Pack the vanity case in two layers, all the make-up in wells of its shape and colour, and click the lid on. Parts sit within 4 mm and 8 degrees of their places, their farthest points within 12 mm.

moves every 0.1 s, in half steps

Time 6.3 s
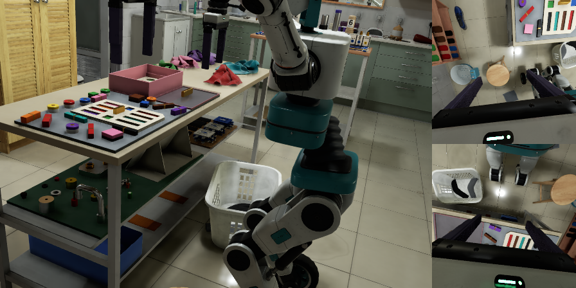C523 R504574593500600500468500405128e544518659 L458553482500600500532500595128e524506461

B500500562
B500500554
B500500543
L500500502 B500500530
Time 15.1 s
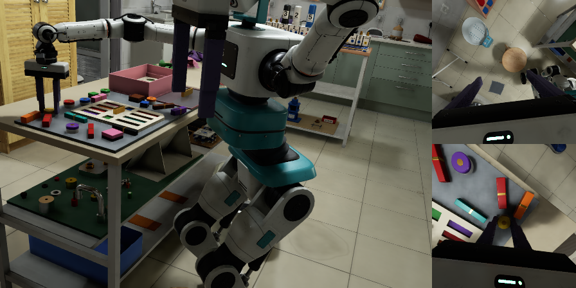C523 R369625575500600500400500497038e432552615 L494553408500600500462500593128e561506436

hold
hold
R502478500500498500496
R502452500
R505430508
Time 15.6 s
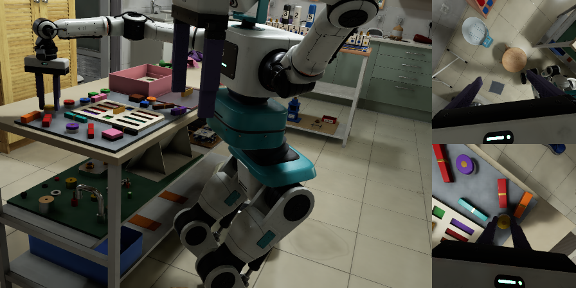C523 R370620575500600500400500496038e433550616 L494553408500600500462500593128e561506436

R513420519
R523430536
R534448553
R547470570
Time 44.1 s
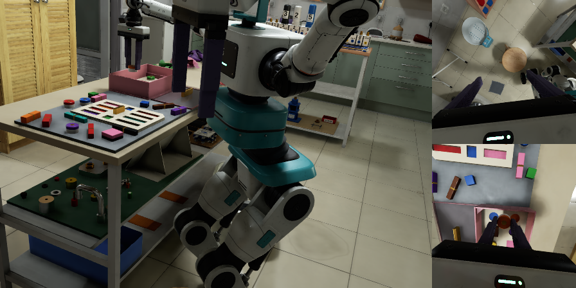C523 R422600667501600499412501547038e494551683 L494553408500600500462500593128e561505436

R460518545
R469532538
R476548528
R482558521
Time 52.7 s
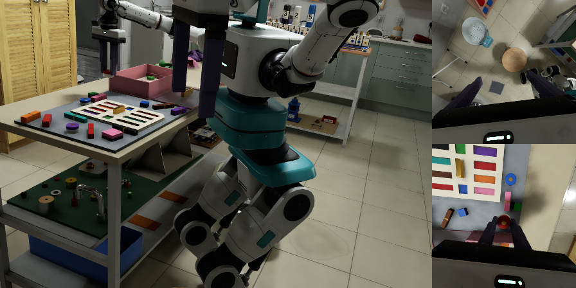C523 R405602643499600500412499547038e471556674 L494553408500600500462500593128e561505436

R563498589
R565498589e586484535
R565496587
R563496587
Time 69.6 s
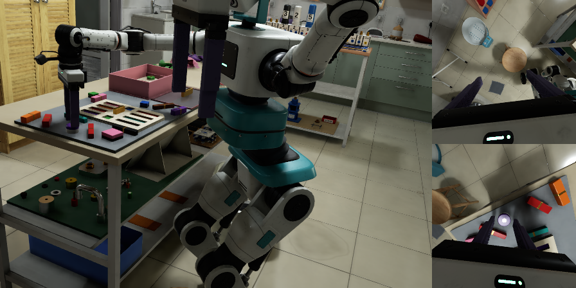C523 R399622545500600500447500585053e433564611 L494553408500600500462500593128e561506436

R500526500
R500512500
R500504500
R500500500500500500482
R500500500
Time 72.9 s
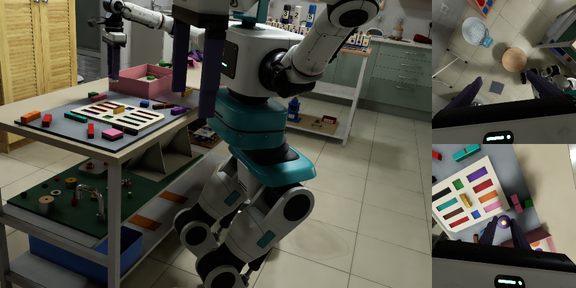C523 R412602631500600499447500585038e471555674 L494553408500600500462500593128e561505436

R516494608
R518496608
R518496606
R516496606
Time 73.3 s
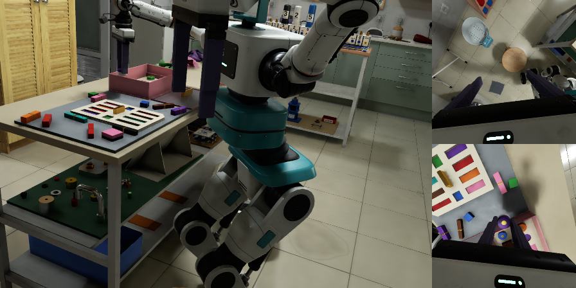C523 R416601655500600499447501585038e484554680 L494553408500600500462500593128e561505436

R516496606
R516496604e533504511
R515496591
R512500577
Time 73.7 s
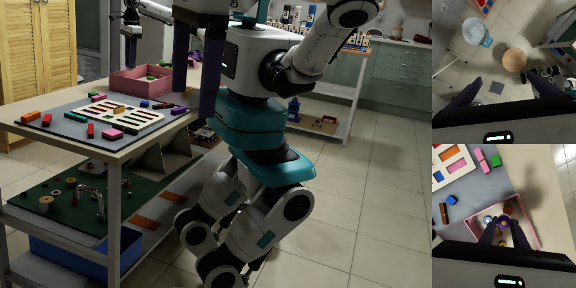C523 R419600677500600499447501585038e491554682 L494553408500600500462500593128e561506436

R509512563
R506526549
R505544537
R506558529
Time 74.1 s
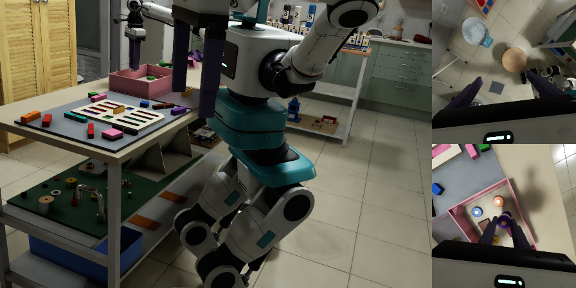C523 R421606688500600500447500585038e494553683 L494553408500600500462500593128e561506436

R503560516
R501552508
R500536502
R500524500
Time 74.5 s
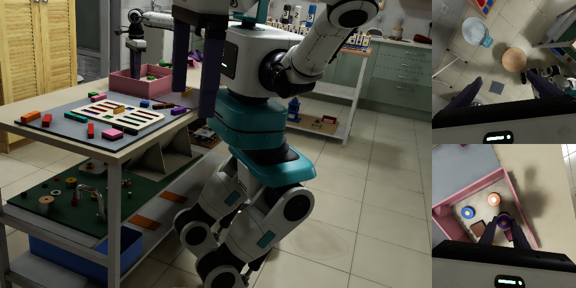C523 R421617691500600500447500585038e496553683 L494553408500600500462500593128e561506436

R500514500
R500506500
hold
hold
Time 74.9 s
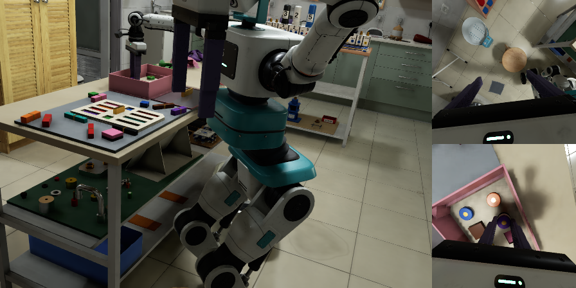C523 R421619691500600500447500585038e496552683 L494553408500600500462500593128e561506436

R500506498
R500512498
R500516500
R500516500
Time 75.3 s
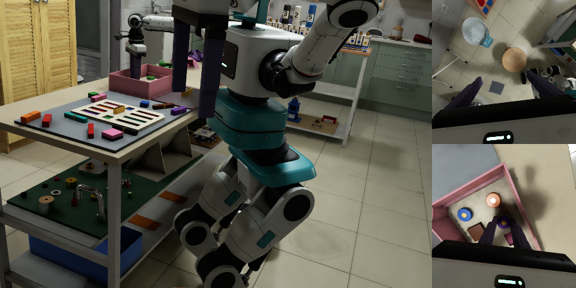C523 R421622690500600500447500585038e496552683 L494553408500600500462500593128e561506436

R500512500
R500510500500500500510
R500506500500500500507
hold
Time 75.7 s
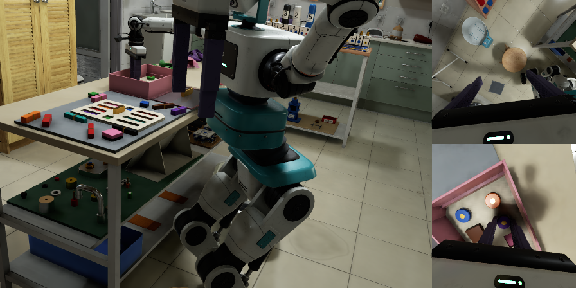C523 R421624690500600500447500585038e496552683 L494553408500600500462500593128e561506436

hold
hold
hold
hold
hold
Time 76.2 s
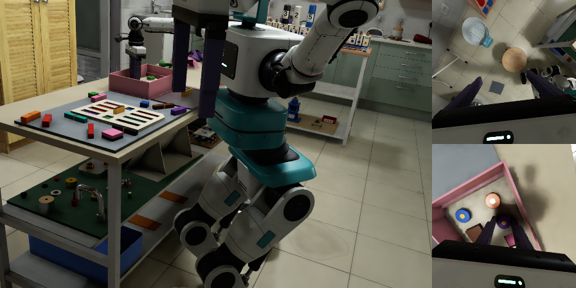C523 R421624690500600500447500585045e496552683 L494553408500600500462500593128e561506436

R500478500
R500454498e504504500
R501432492e500506500
R501420484500498500517e494504500
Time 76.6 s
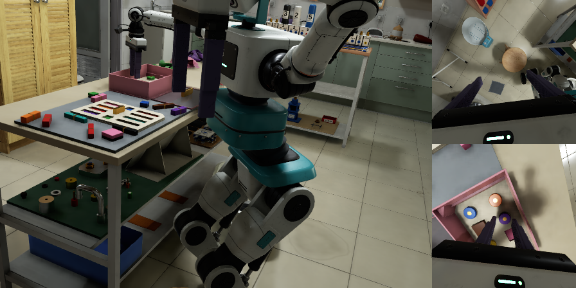C523 R421612689500600500447500585045e496553683 L494552408500600500462500593128e561506436

R502430472
R503450458500498500500
R503474438500494500500
R504492420500492498500
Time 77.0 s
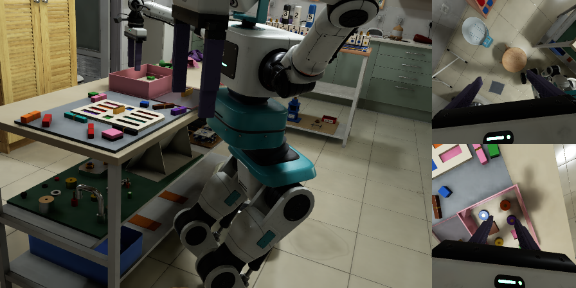C523 R422603678499600500444499583062e496553683 L494553408500600500462500593128e561505436

R507502408500492498500
R506504398498492500500
R506504394498492500500
R507504392498492500500
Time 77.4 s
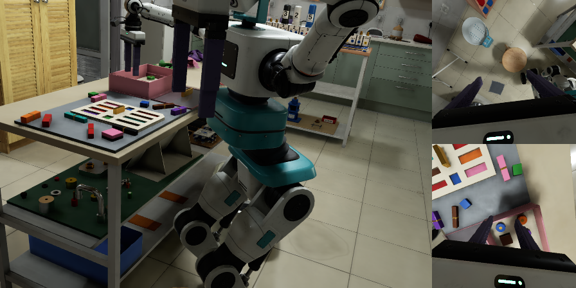C523 R424604656500600501439499579062e493553682 L494553408500600500462500593128e561505436

R506504394498492500500
R508504394498490500500
R508504394498490498500
R506504394498492498500
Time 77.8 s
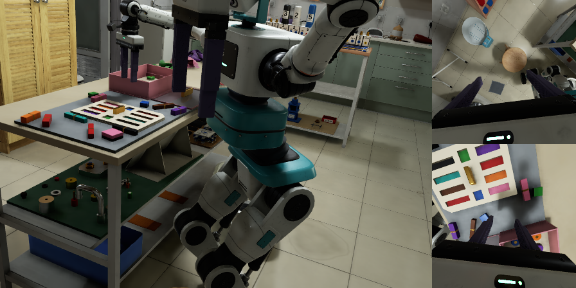C523 R425605632500600500434500575062e484553680 L494553408500600500462500593128e561505436

R506504394500492500500
R506504396500490500500
R506504396498490500500
R506504394498492500500e428504452 Le498500500
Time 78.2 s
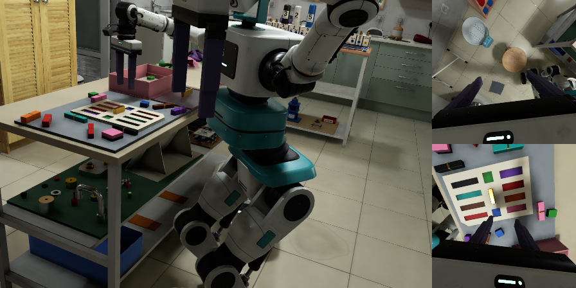C523 R427606609500600500429500570062e468556672 L494553408500600500462500593128e561505436

R506504394498492500500e426500444
R506502394498492500500e427502438
R506504394498492500500e429504430
R506504394500490500500
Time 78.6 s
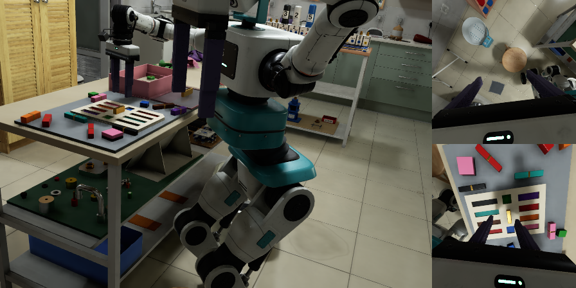C523 R428606586500600500425500566062e451556658 L494553408500600500462500593128e561505436

R506504396500490500500
R508504396498492500500
R508504394498492500500
R506504394498490502500
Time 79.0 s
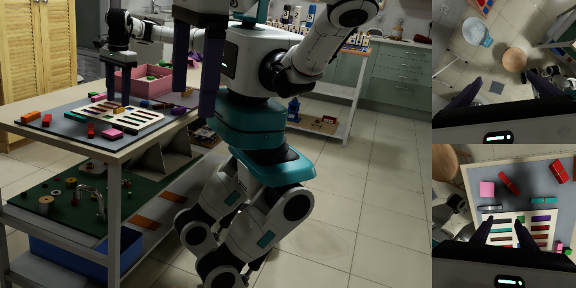C523 R430607563500600501420500560062e438557638 L494552408500600500462500593128e561505436

R506506398498492502500
R505510406498492500500
R504518422
R505526440500494500500
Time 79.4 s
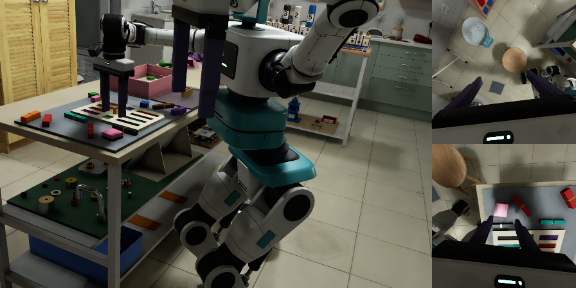C523 R431610544500600501417500556062e433558619 L494553408500600500462500593128e561505436

R503534462
R502536480498498502500
R499530492e500506500
R500520498
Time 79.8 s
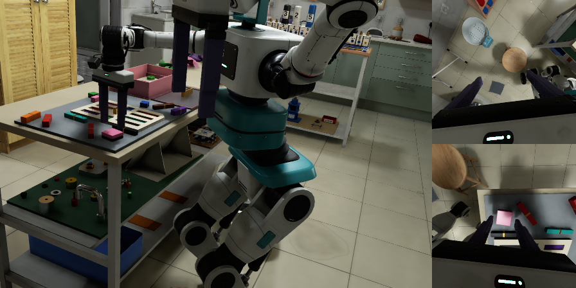C523 R431617540500600500416500555062e432561614 L494553408500600500462500593128e561506436

R500510500
R500506500
hold
hold
hold
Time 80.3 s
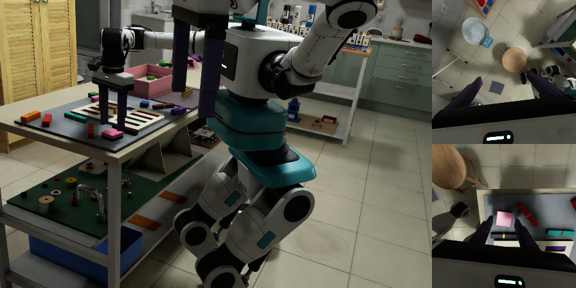C523 R431618540500600500416500555062e432561614 L494553408500600500462500593128e561506436

R500516502
R498532502
R498532502
R500524502
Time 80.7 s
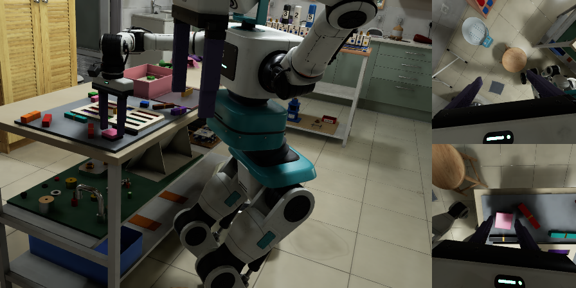C523 R431623540500600500416500555062e433564615 L494553408500600500462500593128e561506436

R500512500
hold
hold
R500500500500500500482
hold
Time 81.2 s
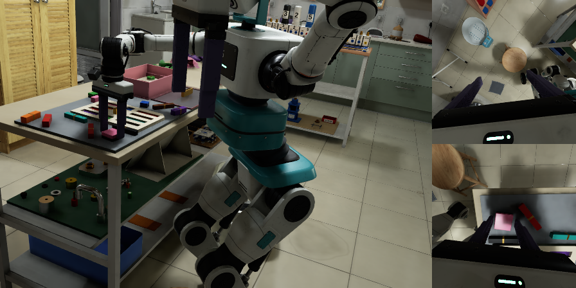C523 R431625540500600500416500555062e433564615 L494553408500600500462500593128e561506436

hold
hold
hold
hold
R500478500500500500496
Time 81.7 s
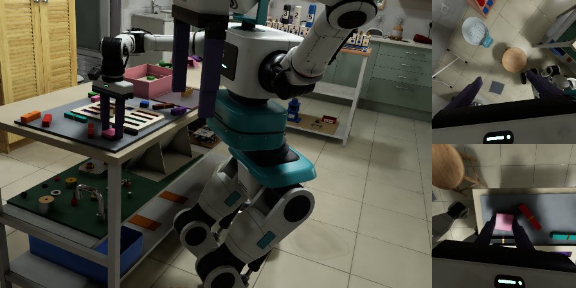C523 R431625540500600500416500555047e433564615 L494553408500600500462500593128e561506436

R500454502
R499432510500498500500
R500420522
R501428540e505448537
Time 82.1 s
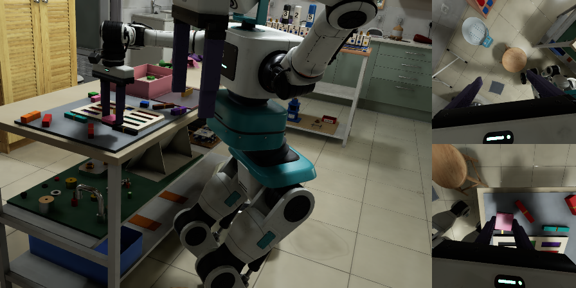C523 R431612542499600500416500554047e433558616 L494553408500600500462500593128e561506436

R499448560e510456553
R498468580500498498500e518480578
R498486596500496498500e527498592
R500494604e536502599
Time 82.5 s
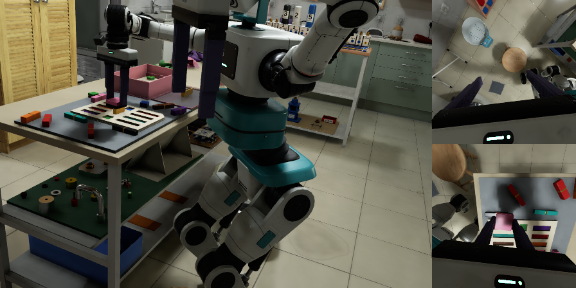C523 R431604559500600499415500553047e437553633 L494553408500600500462500593128e561506436

R500496606502498500500
R499496608502496500500
R497498608
R497498608502498498500
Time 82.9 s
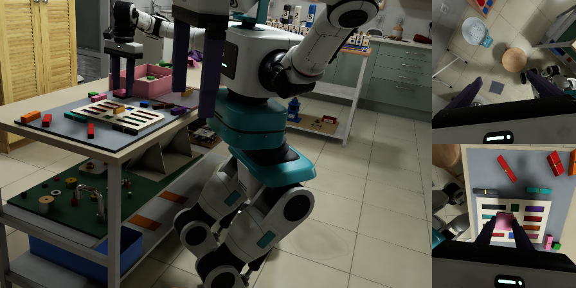C523 R430603583499600499414500551047e448554654 L494553408500600500462500593128e561506436

R498498606502498498500
R498496606502496500500
R500496606
R500496606500498500500
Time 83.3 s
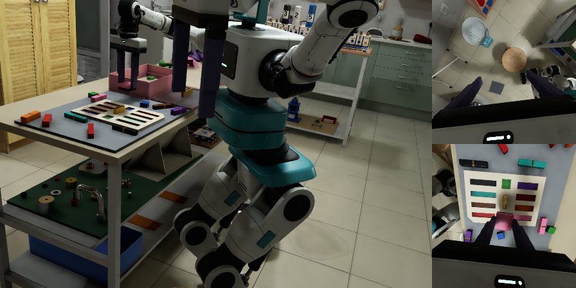C523 R430602606500600500413500549047e465555670 L494553408500600500462500593128e561506436

R497498608500496500500
R497498608
R497496608502498500500
R498496606502498500500
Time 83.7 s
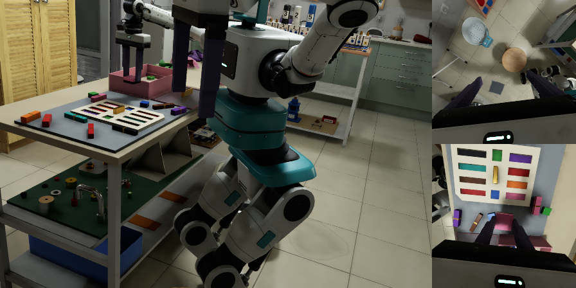C523 R430602630500600499412500547047e483554680 L494553408500600500462500593128e561506436

R498498606502496500500
R498498606
R497496608502496500500e543506511
R499496608e538508507
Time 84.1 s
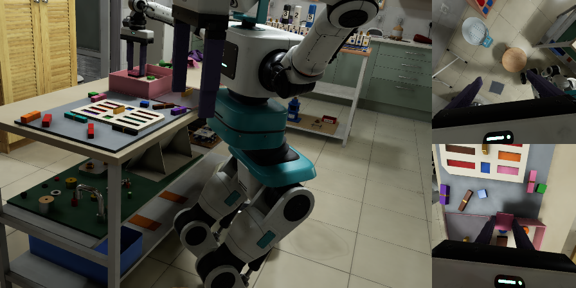C523 R429601654500600499411500545047e496554683 L494553408500600500462500593128e561506436

R498498606502498500500
R498498606502498500500
R498496606502496500500e518482501
R498496606e514476499
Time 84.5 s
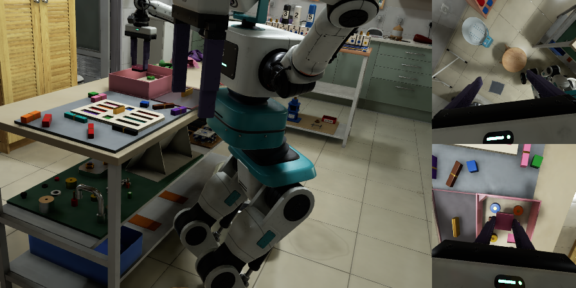C523 R429600677500600499410500543047e501553684 L494553408500600500462500593128e561505436

R498498602502498500500
R497498588502496500500
R496502576
R497514560
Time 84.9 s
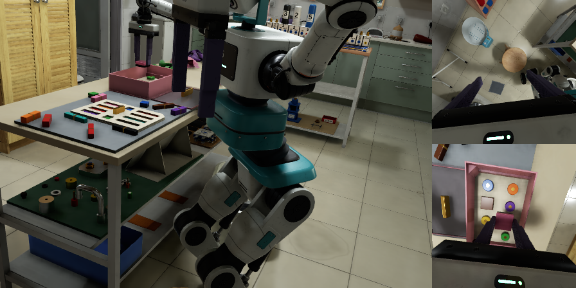C523 R429601697500600499409501541047e500551683 L494552408500600500462500593128e561506436

R498528546
R497546536502498500500
R498558528
R499558516
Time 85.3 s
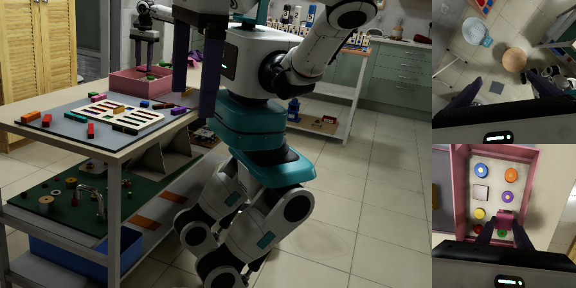C523 R428610706501600500408500540047e499551683 L494553408500600500462500593128e561506436

R500550506
R500536502
R500522500e502510502
R500512500e504508500
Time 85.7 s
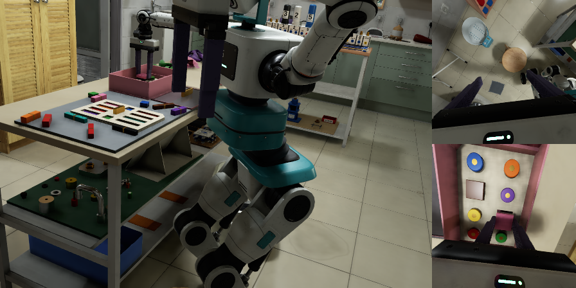C523 R429618707500600500409500540047e500552683 L494553408500600500462500593128e561506436

R498506498
hold
hold
hold
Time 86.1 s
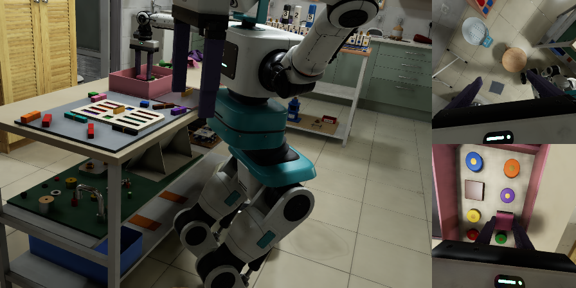C523 R428619707500600500409500540047e500552683 L494553408500600500462500593128e561506436

R500506500
R500514500
R500516500
R500514500
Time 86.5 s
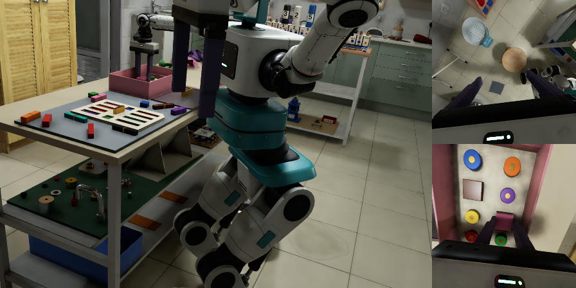C523 R428622707500600500409500540047e500552683 L494553408500600500462500593128e561506436

R500512498
R500510498500500500510
R500506500500500500507
hold
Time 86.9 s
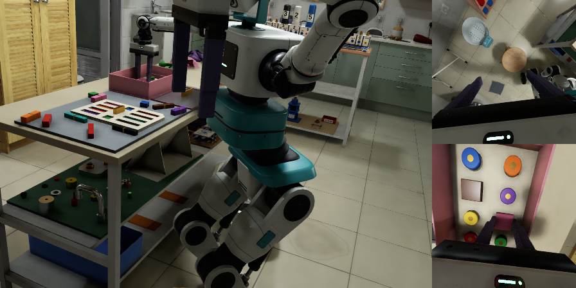C523 R428624706500600500409500540052e500552683 L494553408500600500462500593128e561506436

hold
hold
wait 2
R502476500
R502450498
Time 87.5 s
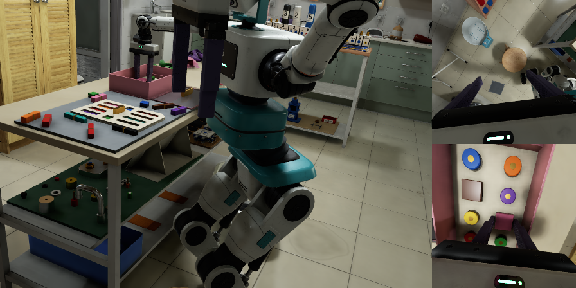C523 R428622706500600500408500540054e500552683 L494553408500600500462500593128e561506436

R501428492
R499418482500500500479
R499430466e500502500
R498452450
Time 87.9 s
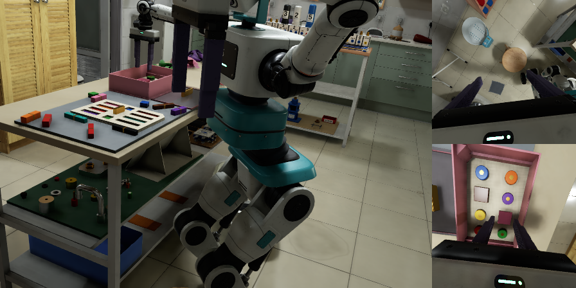C523 R428606702500600500409500540054e500551683 L494553408500600500462500593128e561506436

R496476429
R497494409
R498502398498502500500
R497504389
